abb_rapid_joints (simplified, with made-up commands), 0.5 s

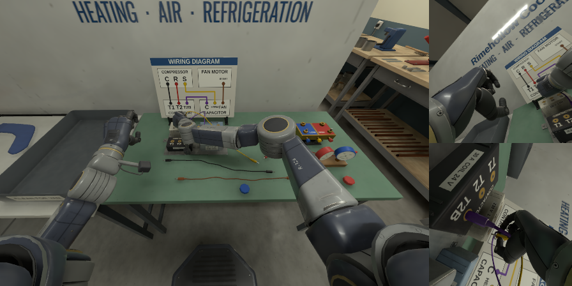R joints -10 82 -107 50 17 -40 16, 707 123 92, 85 -33 -42, 34 94 -6, 1, tips 17 34 107, 20 55 109, 7 45 63, -10 43 56, -22 42 51. L joints 94 48 -96 133 -8 -40 53, 499 260 232, 81 1 -58, -58 0 -81, 16, tips 17 -25 106, 17 -68 108, 6 -44 74, -10 -40 66, -21 -39 60. Torso joints 531. Base. Camera 112 0 571, 67 -2 -74, -2 -100 0
T_ROB_R: MoveAbsJ [-10.4,81.9,-106.8,50.0,16.6,-39.7,15.5], v10, fine, tool0;
T_ROB_R: g_MoveTo 1.1;
T_ROB_R: Set_thumb [16.8,34.1,106.5];
T_ROB_R: Set_index [20.2,55.5,108.8];
T_ROB_R: Set_middle [6.6,45.0,62.6];
T_ROB_R: Set_ring [-9.7,42.6,56.4];
T_ROB_R: Set_little [-21.5,41.6,51.2];
T_ROB_L: MoveAbsJ [93.8,47.7,-95.9,132.7,-7.7,-39.8,53.1], v10, fine, tool0;
T_ROB_L: g_MoveTo 15.7;
T_ROB_L: Set_thumb [17.4,-25.3,106.4];
T_ROB_L: Set_index [17.4,-68.2,107.9];
T_ROB_L: Set_middle [6.4,-43.9,73.7];
T_ROB_L: Set_ring [-9.7,-40.2,66.0];
T_ROB_L: Set_little [-21.1,-38.8,59.9];
Set_torso [531.2];
Set_base [0.0,0.0,0.0];

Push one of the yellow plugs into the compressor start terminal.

T_ROB_R: MoveAbsJ [-11.2,81.4,-108.4,48.5,16.1,-38.7,17.4], v20, fine, tool0;
T_ROB_R: g_MoveTo 0.0;
T_ROB_R: Set_thumb [17.6,38.2,104.5];
T_ROB_R: Set_index [19.4,50.5,105.8];
T_ROB_R: Set_middle [6.6,45.0,64.6];
T_ROB_R: Set_ring [-9.9,43.0,56.7];
T_ROB_R: Set_little [-21.5,41.6,52.2];
T_ROB_L: MoveAbsJ [93.3,48.1,-95.3,132.7,-7.3,-40.1,53.1], v10, fine, tool0;
T_ROB_L: g_MoveTo 15.9;
T_ROB_L: Set_thumb [17.4,-25.2,106.4];
T_ROB_L: Set_index [17.4,-68.3,107.9];
T_ROB_L: Set_middle [6.4,-44.1,73.6];
T_ROB_L: Set_ring [-9.8,-40.3,65.5];
T_ROB_L: Set_little [-20.8,-38.7,59.9];
Set_torso [529.5];
